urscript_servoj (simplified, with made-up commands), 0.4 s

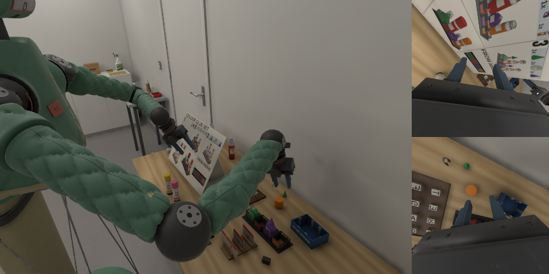R joints 62 33 -72 85 -125 78 -1, 916 -153 137, 27 2 -96, 75 -64 19, 40. L joints 47 55 -73 137 -150 83 143, 582 169 181, 50 -7 -86, 77 -41 48, 60. Torso joints 810. Base. Camera 500 -892 756, 15 89 -44, 98 -20 -7
right: servoj([1.0760, 0.5754, -1.2564, 1.4774, -2.1746, 1.3557, -0.0211])
right: rq_move(163)
left: servoj([0.8157, 0.9527, -1.2812, 2.3834, -2.6132, 1.4450, 2.4923])
left: rq_move(116)
set_torso([0.810])
set_base([0.000, 0.000, 0.0000])

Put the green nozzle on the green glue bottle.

right: servoj([1.1660, 0.5107, -1.3922, 1.3602, -2.0700, 1.2887, -0.8486])
set_base([0.000, 0.000, 0.0002])
